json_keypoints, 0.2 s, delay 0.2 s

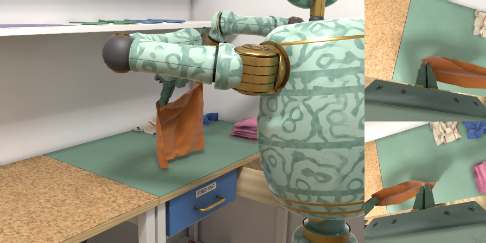R 528 -1 1089, 44 8 -89, 18 -98 0, 2. L 491 185 1040, 43 8 -90, 18 -98 0, 2. Base. Camera -603 995 1312, 75 -61 -24, -63 -78 0
{"right": {"points": [475.4, -10.8, 1196.4, 526.2, 9.8, 1089.0, 530.2, -12.2, 1089.1]}, "left": {"points": [438.8, 174.7, 1147.7, 492.6, 173.9, 1039.8, 488.6, 195.6, 1039.9]}, "base": [0.0, 0.0, 0.000]}

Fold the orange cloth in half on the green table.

{"right": {"points": [441.2, -0.9, 1224.0, 493.1, 20.2, 1117.2, 497.4, -3.3, 1117.3]}, "left": {"points": [405.4, 179.5, 1165.7, 460.2, 180.3, 1058.5, 456.5, 199.9, 1058.7]}, "base": [0.1, 0.1, 0.000]}
